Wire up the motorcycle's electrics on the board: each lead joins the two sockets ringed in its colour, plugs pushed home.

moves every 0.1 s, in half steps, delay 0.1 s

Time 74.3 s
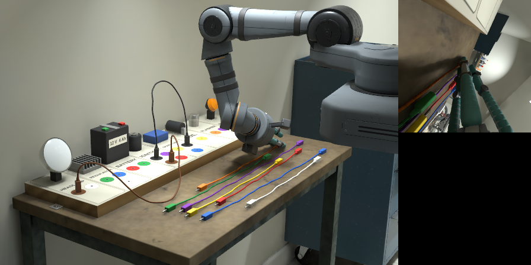C517 R558641695549545574440455567023e513550644

R503506503
hold
hold
hold
hold
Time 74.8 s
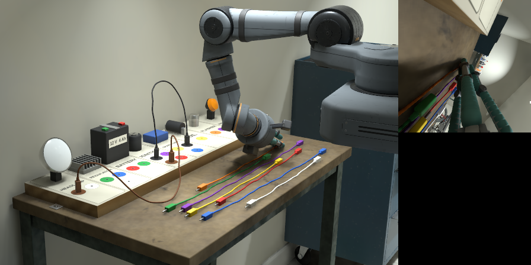C517 R558641695548545575440455566015e513550644

hold
hold
hold
R501478499497502500500
R501452501491506502500
R498434507481516509500
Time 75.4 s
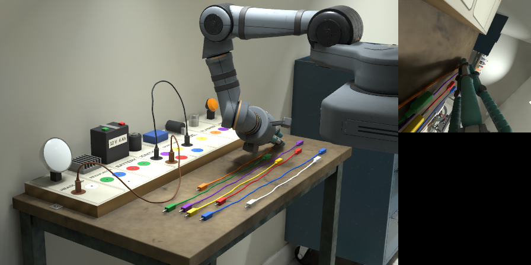C517 R558638695549547574440456567014e513548645

R495426512471526515500
R495424518465532521500
R495426521466536525500
R490432528470538529500
R484438536475538533500
